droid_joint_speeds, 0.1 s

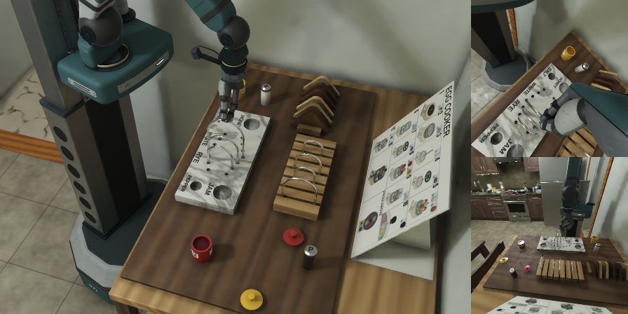R joints -9 15 120 45 -99, 451 26 177, 19 -57 -80, -24 76 -60, 0, tips 14 39 124, 21 47 124, 4 48 124. Torso joints 715. Base. Camera 1046 -739 1066, -40 55 -73, 81 59 0

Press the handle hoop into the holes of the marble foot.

[0.00, 0.10, 0.00, -0.10, 0.00, 1.00, 0.000, 0.000, 0.000, 0.000, 0.000, 0.000, 0.000, 0.000, 0.000, -0.001, 0.000, 0.000, 0.00]
